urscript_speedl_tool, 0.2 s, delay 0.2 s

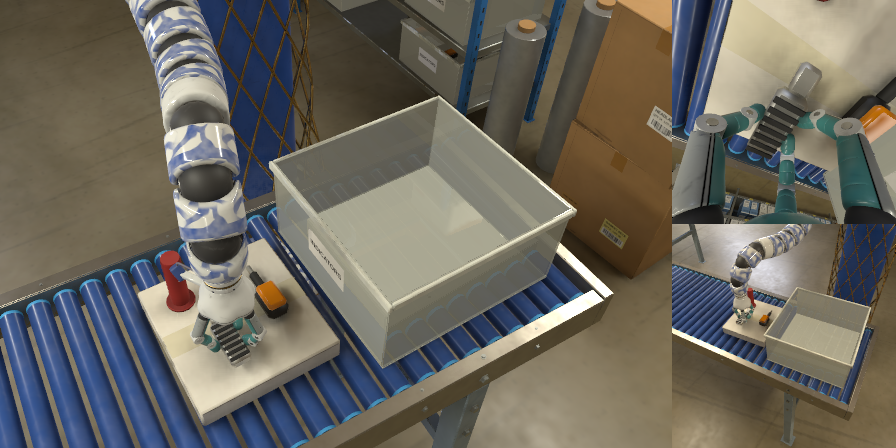R -159 927 610, 0 100 0, 85 0 53, 34, tips 0 -32 147, 16 15 143, -16 15 143. Camera 1818, 1 73 68, 100 -1 0

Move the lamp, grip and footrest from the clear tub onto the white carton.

speedl(in_tool([0.001, -0.004, 0.024, 0.00, 0.00, 0.00]), a=5)
rq_move(220)
set_thumb([0.000, 0.000, 0.000])
set_index([0.000, 0.000, 0.000])
set_middle([0.000, 0.000, 0.000])
